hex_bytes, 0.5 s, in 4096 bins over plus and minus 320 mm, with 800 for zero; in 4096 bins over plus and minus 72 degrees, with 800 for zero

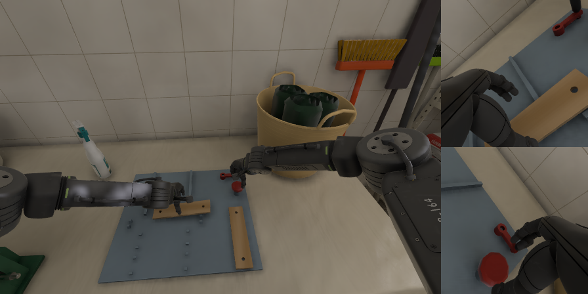R 68 564 499, 0 100 0, -38 0 92, 60, tips 13 3 104, 20 76 105, 5 75 105, -8 34 56, -18 33 50. L -143 593 415, 10 100 1, 8 0 -100, 63, tips 13 -1 104, 20 -77 105, 5 -77 105, -9 -34 56, -18 -33 50. Base. Camera 662, 0 63 77, 100 0 0

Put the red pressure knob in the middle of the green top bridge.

7FE7FC8C28008008004138008008008008008008008008008008008008008008007E97F88C780080080037D800800800800800800800800800800800800800800800800800800
